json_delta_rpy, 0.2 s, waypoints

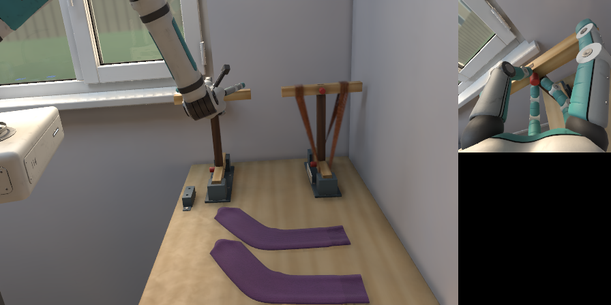R 550 458 305, 26 95 -18, -5 -17 -98, 25, tips 0 -20 146, 94 -30 142, 12 16 146, -12 17 145, -99 -32 141. Base. Camera 368 -691 563, 18 92 -35, 97 -22 -8

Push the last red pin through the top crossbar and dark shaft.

{"arm": {"position": {"x": -1.6, "y": -4.4, "z": -0.4}, "grip": 0.29, "thumb": {"thumb_x": 0.0, "thumb_y": -11.5, "thumb_z": 1.1}, "index": {"index_x": 12.2, "index_y": -4.0, "index_z": -8.1}, "middle": {"middle_x": 6.6, "middle_y": 9.7, "middle_z": 1.1}, "ring": {"ring_x": -8.1, "ring_y": 9.6, "ring_z": 1.1}, "little": {"little_x": -12.0, "little_y": -4.0, "little_z": -9.5}}, "base": {"forward": -0.1, "left": 0.1, "turn_left": 0.0}}
